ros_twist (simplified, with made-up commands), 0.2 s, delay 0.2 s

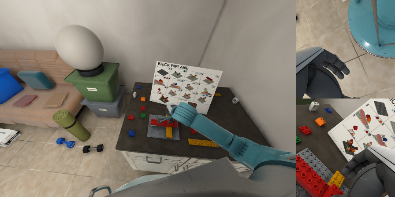R 381 -214 1007, 1 -2 -100, 96 -27 2, 44, tips 15 16 124, 20 75 125, 4 75 125. L -76 280 557, -69 6 -72, -73 -3 69, 52, tips 15 -13 124, 21 -80 125, 4 -80 125. Base. Head -14 47. Camera 107 -20 1501, 66 -17 -73, -25 -97 0

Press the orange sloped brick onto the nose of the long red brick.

right_twist: {linear: {x: 0.136, y: 0.053, z: 0.002}, angular: {x: -0.18, y: 0.03, z: 0.70}}
right_gripper: {position: 0.052}
right_thumb: {thumb_x: 0.000, thumb_y: 0.000, thumb_z: 0.000}
right_index: {index_x: 0.000, index_y: 0.000, index_z: 0.000}
right_middle: {middle_x: 0.000, middle_y: 0.000, middle_z: 0.000}
left_twist: {linear: {x: 0.000, y: 0.000, z: 0.000}, angular: {x: 0.00, y: 0.00, z: 0.00}}
left_gripper: {position: 0.052}
left_thumb: {thumb_x: 0.000, thumb_y: 0.000, thumb_z: 0.000}
left_index: {index_x: 0.000, index_y: 0.000, index_z: 0.000}
left_middle: {middle_x: 0.000, middle_y: 0.000, middle_z: 0.000}
cmd_vel: {linear: {x: 0.000, y: 0.000}, angular: {z: 0.00}}
head: {pan: 0.00, tilt: 0.00}
